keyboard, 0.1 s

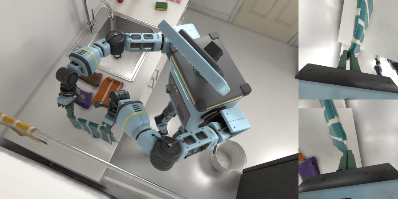R -313 1020 393, -6 86 -51, -34 -50 -80, 3. L -125 1024 318, -28 87 -40, 34 48 81, 11. Base. Camera 2173, 7 90 43, 100 -7 0

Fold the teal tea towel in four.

R> a6 f1 s13 k1 j1 x2 L> a5 f1 s13 k1 j1 x4
